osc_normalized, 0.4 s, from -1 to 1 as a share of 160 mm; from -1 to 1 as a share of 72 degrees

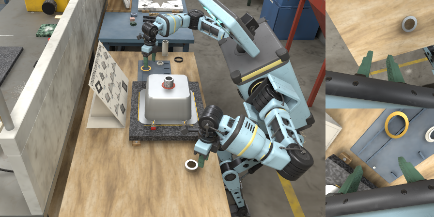R 567 -346 112, 0 0 -100, -50 -86 1, 80. L 371 486 190, 0 0 -100, -53 -85 0, 31. Base. Camera 580 1259 1076, -5 -77 -63, -100 4 3

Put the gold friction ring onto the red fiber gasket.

[0.125, -0.449, -0.283, 0.000, 0.000, 0.000, -0.45, 0.000, 0.000, 0.000, 0.000, 0.000, 0.000, 0.44, 0.000, 0.000, 0.000]
